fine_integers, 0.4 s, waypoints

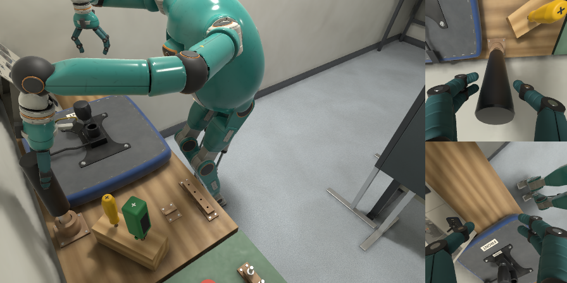R 417 -188 990, 0 0 -100, -89 46 0, 75, tips 0 -47 145, 12 46 147, -12 46 146. L 659 430 1015, 26 0 -97, 0 100 0, 60, tips 0 39 146, 12 -38 146, -12 -38 147. Base. Camera 552 987 1523, -38 -63 -68, -87 49 4
41738,-18787,98974,16319,-26792,27,7519,0,-4667,14531,1152,4564,14651,-1152,4560,14624,65904,43037,101463,-38,28783,-54,5954,0,3862,14554,1152,-3780,14631,-1151,-3823,14670,0,0,0

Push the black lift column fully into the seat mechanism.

41753,-18789,98955,16318,-26791,13,7530,0,-4728,14561,1152,4589,14661,-1151,4614,14625,66961,43030,101452,-46,28747,-4,4526,0,3083,14556,1151,-3016,14634,-1152,-3055,14673,1,-4,0
